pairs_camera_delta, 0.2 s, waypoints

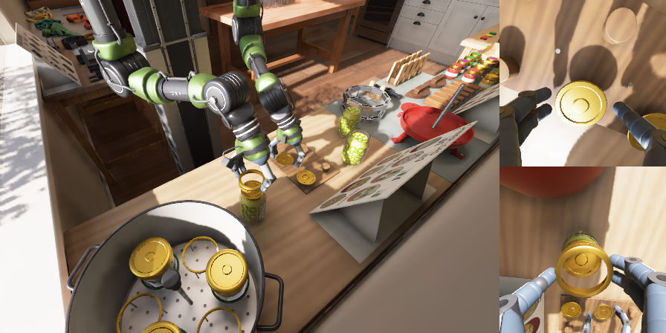R 7 33 610, 1 68 73, -74 -49 46, 64, tips 0 -40 145, 12 41 147, -12 41 146. L 134 -31 850, 1 68 74, 82 42 -40, 79, tips 0 48 145, 12 -48 147, -12 -47 147. Base. Camera 641, -2 -68 -73

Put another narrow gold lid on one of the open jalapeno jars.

R: position x=+2 y=+6 z=+5 rotation rx=+0.0 ry=+0.2 rz=-0.2 grip=-14 thumb thumb_x=+0 thumb_y=+31 thumb_z=-8 index index_x=+0 index_y=-26 index_z=-5 middle middle_x=+0 middle_y=-27 middle_z=-5 | L: position x=+0 y=+0 z=+0 rotation rx=-0.5 ry=+0.3 rz=-0.2 grip=+1 thumb thumb_x=+0 thumb_y=+0 thumb_z=+0 index index_x=+0 index_y=+1 index_z=+0 middle middle_x=+0 middle_y=+0 middle_z=+0 | base forward=+0 left=+0 turn_left=+0.0
